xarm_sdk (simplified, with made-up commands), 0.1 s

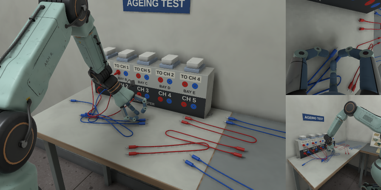R 530 95 26, 34 -51 -79, -50 -81 30, 27, tips 0 -21 133, 19 11 133, -19 11 133. Base. Camera -153 -468 546, 71 56 -43, 61 -79 -3
arm.set_servo_cartesian([529.9, 94.8, 26.3, 159.1, -32.1, -20.5])
arm.set_gripper_position(161)
arm.move_thumb(0.0, -21.4, 132.6)
arm.move_index(18.8, 10.5, 132.6)
arm.move_middle(-18.5, 10.6, 133.0)
base.move(0.0, 0.0, 0.0)

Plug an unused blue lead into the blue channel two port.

arm.set_servo_cartesian([528.3, 92.1, 22.3, 159.1, -32.1, -20.5])
arm.set_gripper_position(158)
arm.move_thumb(0.0, -22.0, 132.0)
arm.move_index(18.6, 10.7, 132.4)
arm.move_middle(-18.0, 10.5, 133.0)
